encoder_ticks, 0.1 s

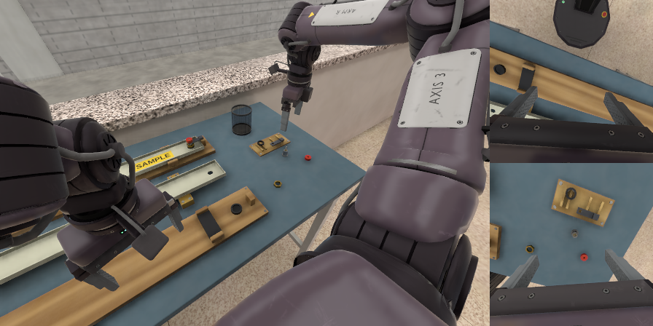R joints -23 130 3 78 -72 41 78, 449 -556 162, 0 0 -100, 29 -96 0, 109. L joints 152 11 -112 120 -48 47 -145, 318 -20 194, 0 0 -100, -16 99 0, 109. Torso joints 770. Base. Camera 116 -57 525, 53 -47 -70, -66 -75 0
1783,3529,2081,2936,1227,2513,2933,109,3774,2173,773,3417,1505,2587,398,109,770,0,0,2048

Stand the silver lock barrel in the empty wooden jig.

1780,3524,2081,2941,1234,2507,2930,73,3729,2195,751,3405,1458,2549,580,107,770,0,0,2048
